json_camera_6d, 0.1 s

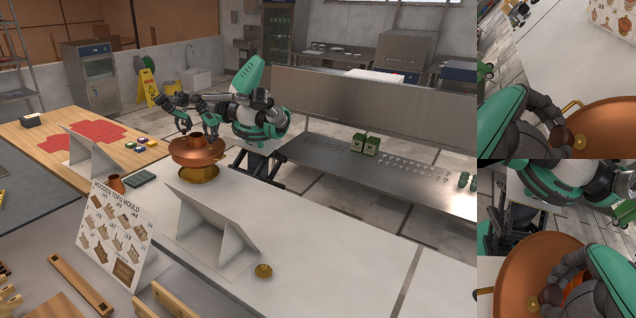R -315 -170 1808, 2 89 46, 96 -14 23, 24, tips 16 26 124, 24 64 125, 6 66 125, -10 43 56, -22 42 51. L -152 -111 1695, 1 88 48, -72 -32 62, 24, tips 15 -26 124, 23 -64 125, 6 -66 125, -10 -43 56, -22 -42 50. Base. Camera 981, 0 -88 -48
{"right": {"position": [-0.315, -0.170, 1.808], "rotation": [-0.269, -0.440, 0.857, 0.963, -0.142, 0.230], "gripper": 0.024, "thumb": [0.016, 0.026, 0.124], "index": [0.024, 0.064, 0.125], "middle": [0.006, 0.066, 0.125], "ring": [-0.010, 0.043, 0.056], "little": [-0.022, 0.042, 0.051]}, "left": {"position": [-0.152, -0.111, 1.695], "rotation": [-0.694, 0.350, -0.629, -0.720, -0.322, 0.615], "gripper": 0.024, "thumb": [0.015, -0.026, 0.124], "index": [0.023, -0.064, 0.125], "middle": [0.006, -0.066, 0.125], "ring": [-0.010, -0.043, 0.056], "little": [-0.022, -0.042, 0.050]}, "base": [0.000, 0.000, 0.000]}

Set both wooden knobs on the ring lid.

{"right": {"position": [-0.315, -0.170, 1.808], "rotation": [-0.268, -0.442, 0.856, 0.963, -0.140, 0.229], "gripper": 0.009, "thumb": [0.017, 0.044, 0.119], "index": [0.022, 0.054, 0.122], "middle": [0.006, 0.057, 0.122], "ring": [-0.010, 0.042, 0.056], "little": [-0.021, 0.041, 0.051]}, "left": {"position": [-0.152, -0.110, 1.695], "rotation": [-0.696, 0.350, -0.627, -0.718, -0.323, 0.617], "gripper": 0.009, "thumb": [0.016, -0.043, 0.120], "index": [0.022, -0.056, 0.123], "middle": [0.006, -0.058, 0.122], "ring": [-0.010, -0.043, 0.056], "little": [-0.021, -0.042, 0.051]}, "base": [0.000, 0.000, 0.000]}
